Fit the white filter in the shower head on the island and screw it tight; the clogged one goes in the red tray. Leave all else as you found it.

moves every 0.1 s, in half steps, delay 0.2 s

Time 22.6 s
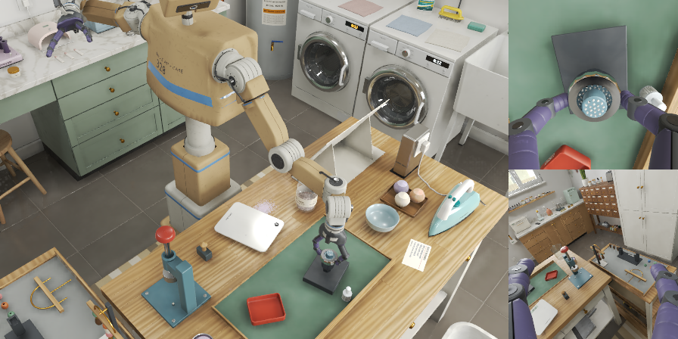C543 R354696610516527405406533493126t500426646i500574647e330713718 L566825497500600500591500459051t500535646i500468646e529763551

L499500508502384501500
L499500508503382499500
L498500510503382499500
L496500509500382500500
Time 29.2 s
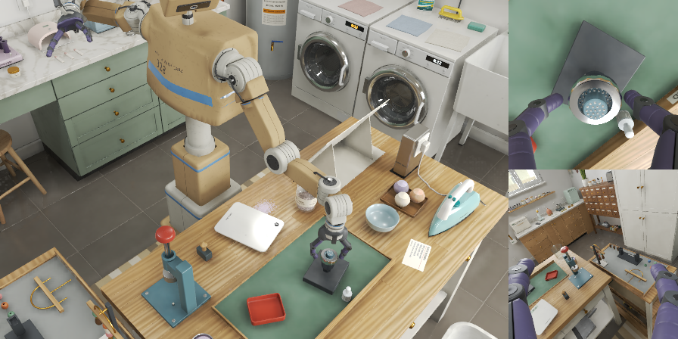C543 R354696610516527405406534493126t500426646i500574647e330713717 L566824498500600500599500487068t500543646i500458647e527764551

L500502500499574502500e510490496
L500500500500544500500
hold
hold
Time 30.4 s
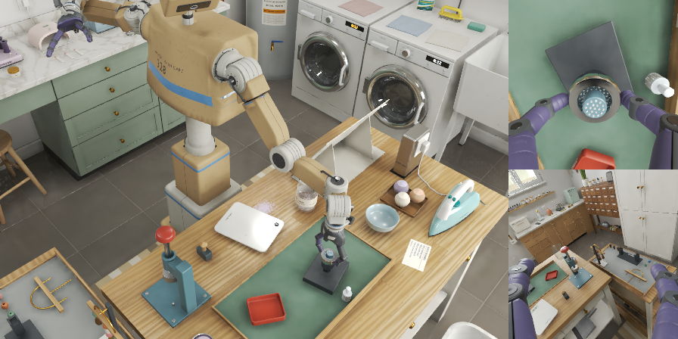C543 R354696610516527405406534493126t500426646i500574647e330713717 L566824498500600500564500423053t500536646i500467646e531761551

L501500503501418498500t500470491i500538485
L499500502500398500500t500471492i500537486
L498500504500386500500t500472492
L498500504500386500500t500473492i500536487
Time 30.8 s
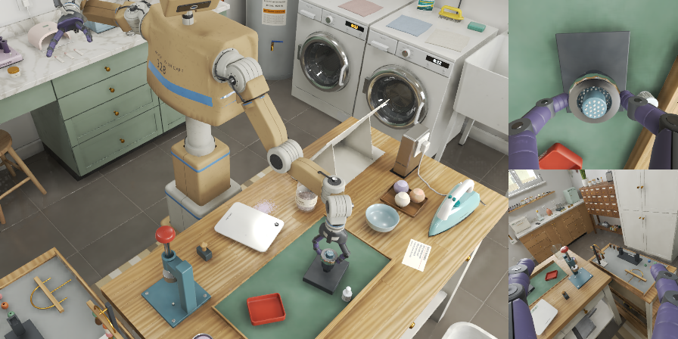C543 R354697610516527405406534493126t500426646i500574647e330713718 L566824498500600500591500458051t500535646i500467646e529763551

L498500504500384500500i500535488
L498500504500386500500t500474493
L498500504502382501500i500534488
L498500504502384501500
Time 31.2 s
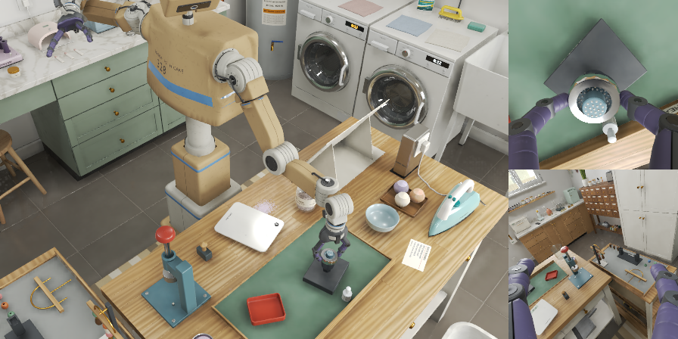C543 R354696610516527405406533493126t500426646i500574647e330713718 L566824498499600499589501546051t500535646i500467646e525766552

L498500506500384500500
L498500506500384500500
L498500506502382501500
L497500503502384501500
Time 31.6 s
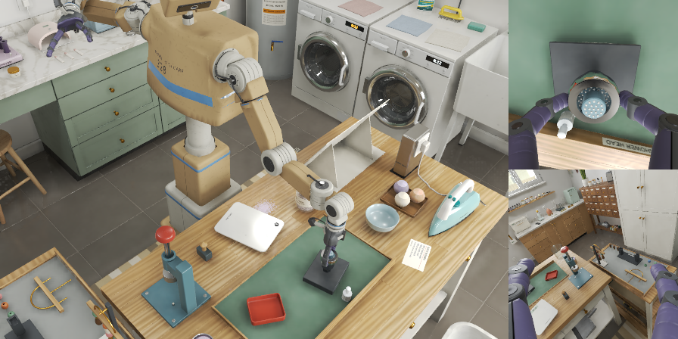C543 R354696610516527405406533493126t500426646i500574647e330713718 L566824498500600499526501597051t500535646i500467646e524766551

L497500503500386500500t500477494i500534489
L497500503500384500500
L497500503502384501500
L497500503502386501500
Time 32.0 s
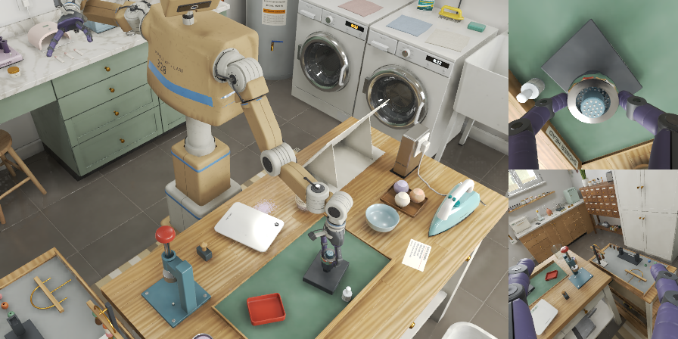C543 R354696610516527405406533493126t500426646i500574647e330713718 L566824498500600499455501589051t500534646i500466646e523765550

L497500501502386501500e501478472
L497500501500384500500
L499500502500384500500
L499500502502384501500t500478494i500534489
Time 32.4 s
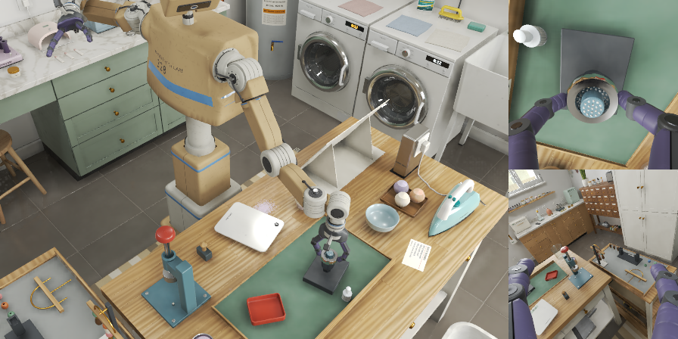C543 R354696610516527405406534493126t500426646i500574647e330713718 L566824498500600500404500527051t500534646i500466646e523762546

L499500502502384501500
L499500502502382501500
L499500502500384500500
L499500502500386500500
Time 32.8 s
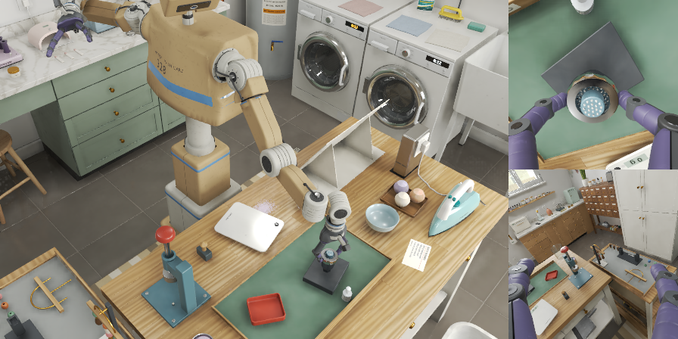C543 R354697610516527405406534493126t500426646i500574647e330713718 L566824498500600500415500447051t500534646i500466646e523757539

L501500503499384502500
L500500504499384502500
L500500504502384501500
L499500502502388501500
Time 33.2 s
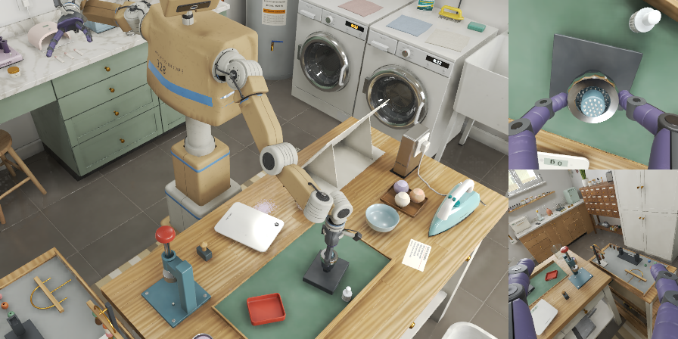C543 R354696610516527405406534493126t500426646i500574647e330713718 L566824498500600499481499402052t500534646i500466646e523751534

L499500502500404500500
L500500504500424500500
L498500504500456500500
hold
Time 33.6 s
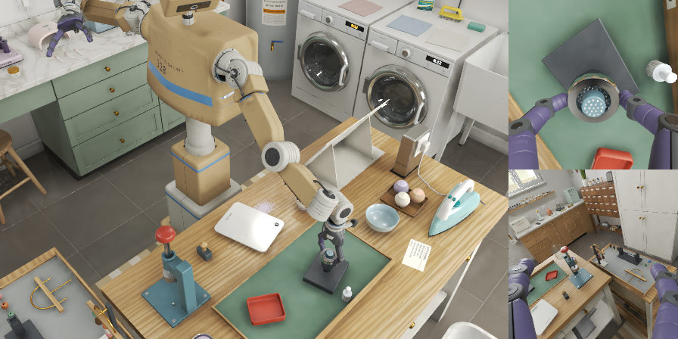C543 R354696610516527405406533493126t500426646i500574647e330713718 L566824498500600500552500415052t500535646i500466646e524745531

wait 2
Lt500488497i500517496
L500500504500504500500t500499500i500500501
L501500503500506500500t500502500i500498500
L501502503500510500500t500503500i500496500
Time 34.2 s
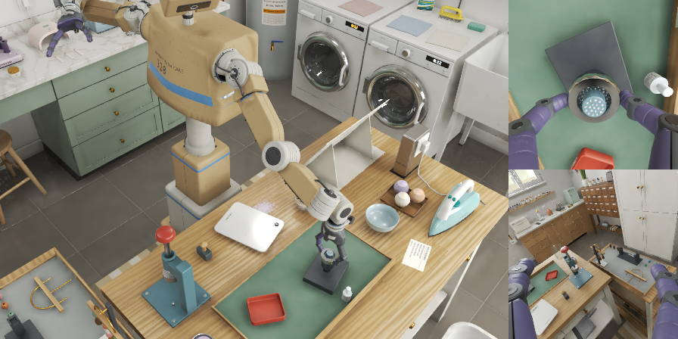C543 R354696610516527405406534493126t500426646i500574647e330713718 L566824498500600500563500423052t500535646i500467646e524745530

L501502503500530500500t500506500i500492500
L501502503500554500500t500506500
L502502501498582499500t500503500i500495500
L502502501498604499500
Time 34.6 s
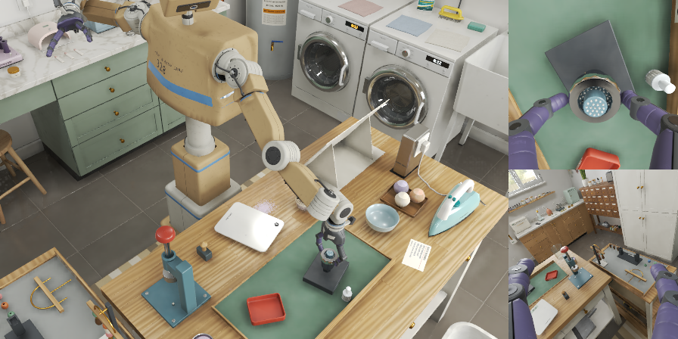C543 R354696610516527405406534493126t500426646i500574647e330713718 L566824498499600500556500417060t500540646i500463647e524745530

L499500502500614500500e495524513
L501500503500616500500
L501502503500616500500
L501502503497616501500
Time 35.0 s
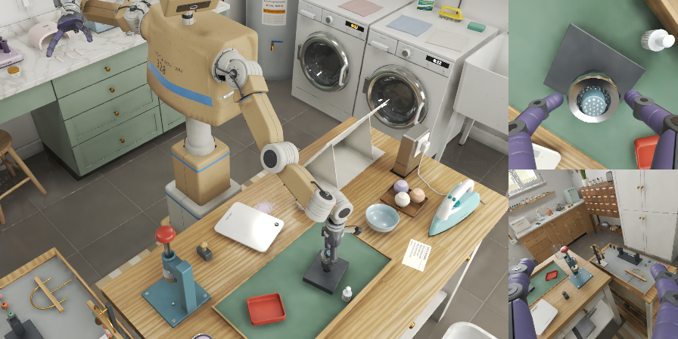C543 R354696610516527405406533493126t500426646i500574647e330713718 L566824498500600500491500400069t500543646i500458647e523748532

L501502503497614501500
L501502503500616500500
L502502501500614500500
L499504502499616502500
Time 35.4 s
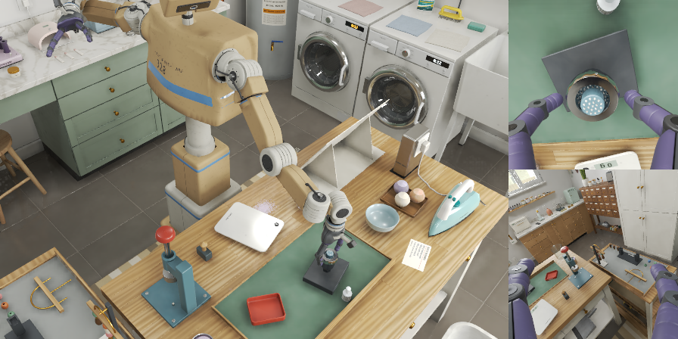C543 R354696610516527405406534493126t500426646i500574647e330713717 L566823498500600500415500448069t500543646i500458647e523756538

L501502503497616501500
L501502503498616499500
L501502503498614499500
L501502503499616502500
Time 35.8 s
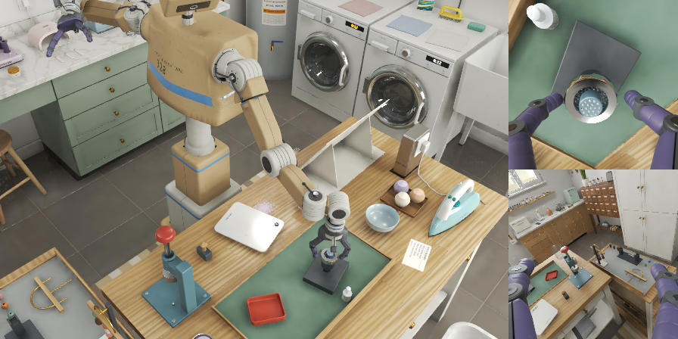C543 R354696610516527405406534493126t500426646i500574647e330713717 L566824498500600500402500518069t500543646i500458647e523760543

L501502503499614502500
L501502503497614501500
L501502503498614499500
L502500501498614499500
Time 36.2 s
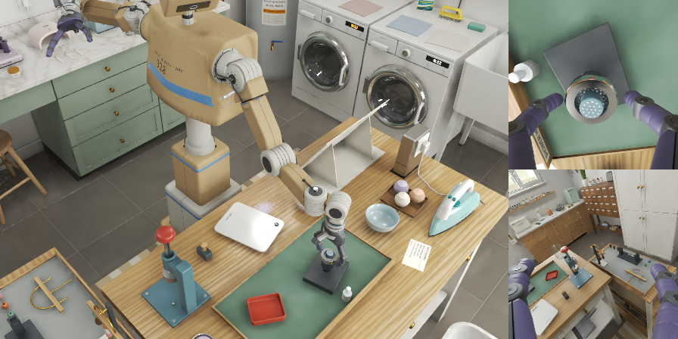C543 R354696610516527405406534493126t500426646i500574647e330713717 L566824498500600501455499589069t500543646i500458647e524765549

L501502503500614500500
L502502501499614502500
L501500503499614502500
L502500501497616501500
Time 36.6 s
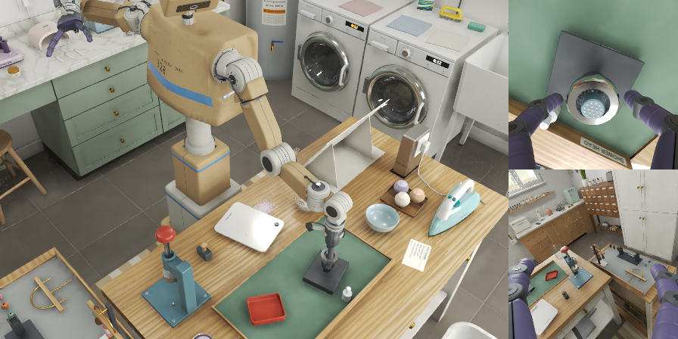C543 R354697610516527405406534493126t500426646i500574647e330713717 L566824498500600500535500594069t500543646i500458647e524766551

L501502503498614499500
L499502502500616500500
L499500502500614500500
L502500501500616500500
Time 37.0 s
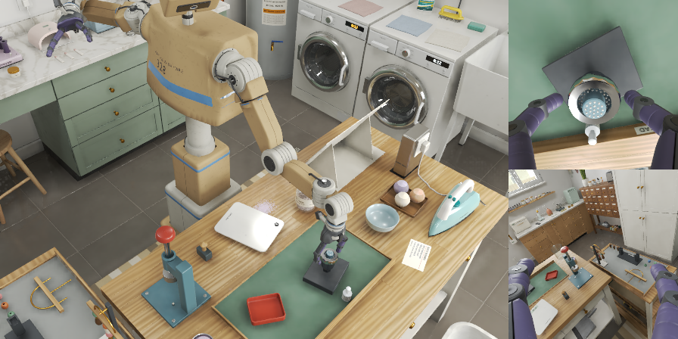C543 R354696610516527405406534493126t500426646i500574647e330713717 L566824498500600500588500547069t500543646i500458647e525766552

L501502503499614502500
L502500501499614502500
L501502503499598502500
L501500503498574499500
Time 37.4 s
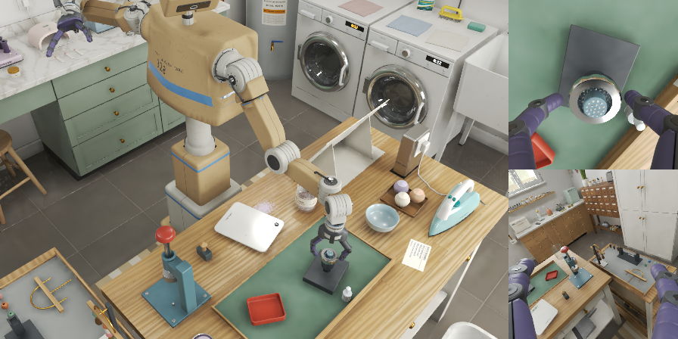C543 R354697610516527405406534493126t500426646i500574647e330713717 L566824498500600500594500467069t500543646i500458647e528764551

L499502502498542499500
L500500500499514502500
hold
hold
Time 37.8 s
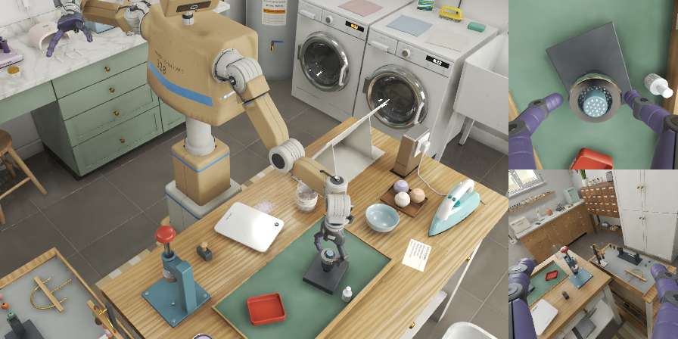C543 R354696610516527405406534493126t500426646i500574647e330713717 L566824498500600500563500423069t500543646i500458647e531762551

L501502503t500494500i500506500
Lt500488500i500512500
L501502503500498500500t500496500i500503500
L501500503501494498500t500493499i500510498
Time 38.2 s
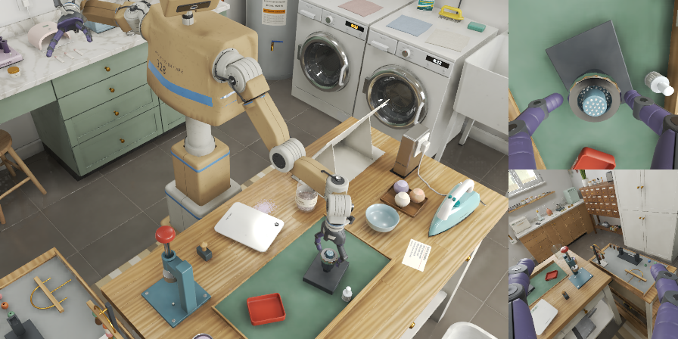C543 R354696610516527405406534493126t500426646i500574647e330713717 L566824498499600500563500422067t500542646i500459647e531761550

L501500503500472500500t500484496i500522494
L499500502500448500500t500474492i500536487
L499500502500418500500t500473492i500537487
L501500503500398500500t500470491i500539485
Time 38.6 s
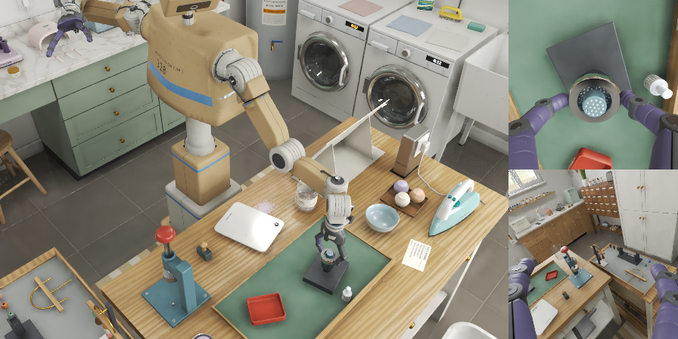C543 R354696610516527405406534493126t500426646i500574647e330713717 L566824498500600500569500427053t500536646i500466646e531762551

L500500504500386500500i500538486
L498500504500382500500t500472492
L498500504501384498500t500473492i500537487
L498500504501386498500
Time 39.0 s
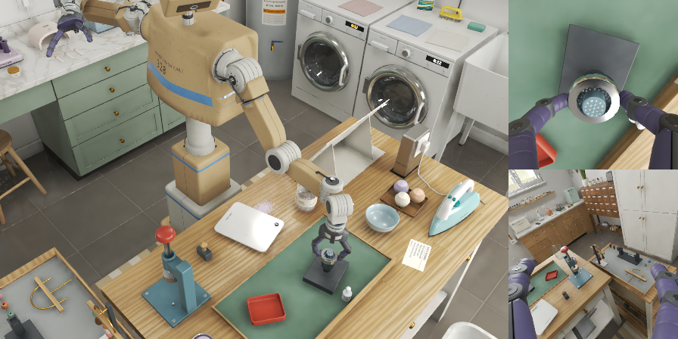C543 R354697610516527405406534493126t500426646i500574647e330713718 L566824498499600500599501485051t500535646i500467646e527764551

L498500504500382500500t500474493i500536488
L498500504500384500500i500535488
L498500504500386500500
L498500504502384501500
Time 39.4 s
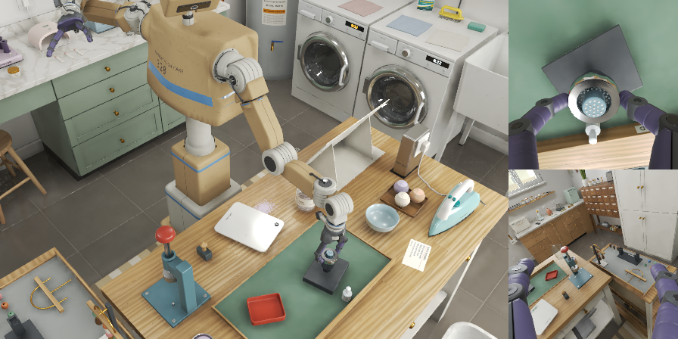C543 R354696610516527405406533493126t500426646i500574647e330713718 L566824498500600500577500563051t500535646i500467646e525766552

L498500504502384501500
L498500504500384500500
L498500504500384500500
L497500503500384500500t500476493i500535488e500486480
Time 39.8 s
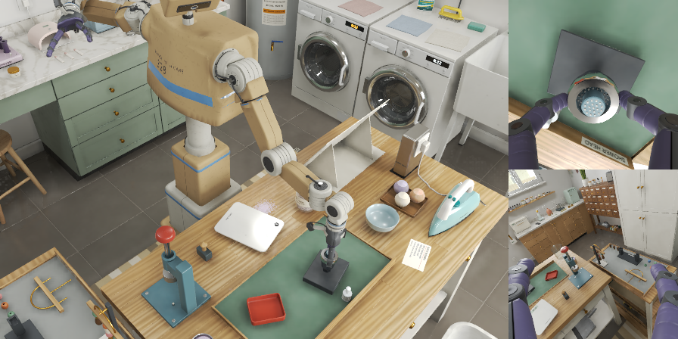C543 R354696610516527405406534493126t500426646i500574647e330713718 L566824498499600500506500600051t500534646i500466646e524766551

L497500503502386501500
L497500503502386501500
L497500501502384501500
L499500502502384501500t500477494i500534489
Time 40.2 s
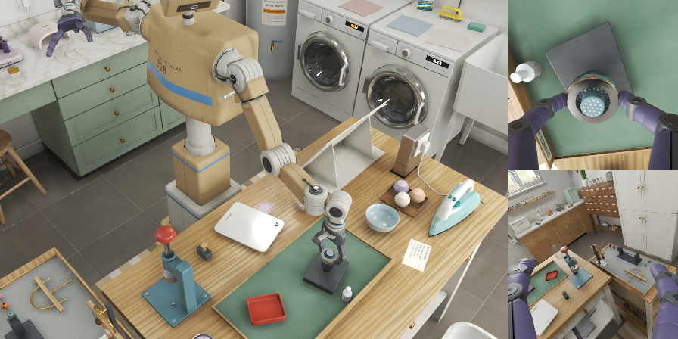C543 R354696610516527405406533493126t500426646i500574647e330713718 L566824498500600499424500565051t500534646i500466646e523763546

L499500502500382500500
L499500502500386500500
L499500502502386501500
L499500502502384501500
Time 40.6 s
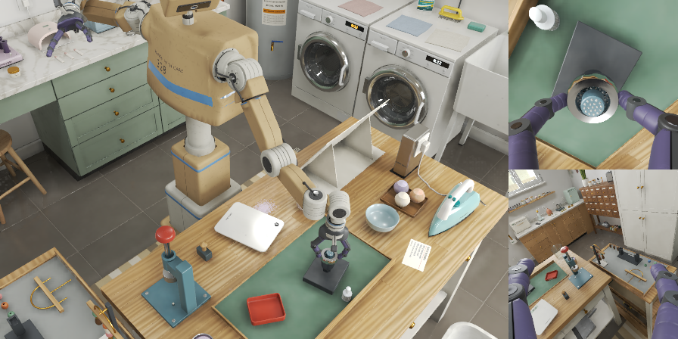C543 R354696610516527405406534493126t500426646i500574647e330713718 L566823498500600499400500498051t500534646i500466646e523759542

L499500502502384501500
L499500502500384500500
L501500503500386500500
L501500503500384500500
